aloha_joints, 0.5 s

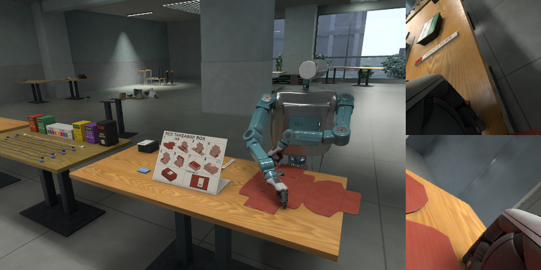R joints 59 21 -48 50 55 -22 -9, 737 -193 761, 36 14 -92, 86 33 39, 0, tips 21 44 80, 17 50 125, 6 44 75. L joints 71 -11 -99 94 54 -63 15, 262 -184 763, 1 17 -98, 6 98 17, 0, tips 21 -44 80, 18 -46 124, 6 -43 74. Torso joints 241. Base. Camera 1867 -380 1451, -94 -16 -29, -15 99 -3
[1.245, -0.183, -1.727, 1.637, 0.948, -1.097, 0.268, 0.00, 0.021, -0.044, 0.080, 0.018, -0.046, 0.124, 0.006, -0.043, 0.074, 1.033, 0.368, -0.833, 0.867, 0.955, -0.380, -0.165, 0.00, 0.021, 0.044, 0.080, 0.017, 0.050, 0.125, 0.006, 0.044, 0.075, 0.241, 0.000, 0.000, 0.000]

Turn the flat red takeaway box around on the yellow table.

[1.171, -0.084, -1.641, 1.713, 0.908, -1.181, 0.194, 0.00, 0.021, -0.044, 0.080, 0.017, -0.048, 0.124, 0.006, -0.043, 0.075, 1.002, 0.436, -0.824, 0.954, 0.946, -0.433, -0.133, 0.00, 0.022, 0.045, 0.080, 0.017, 0.048, 0.124, 0.006, 0.044, 0.075, 0.241, 0.000, 0.000, 0.000]
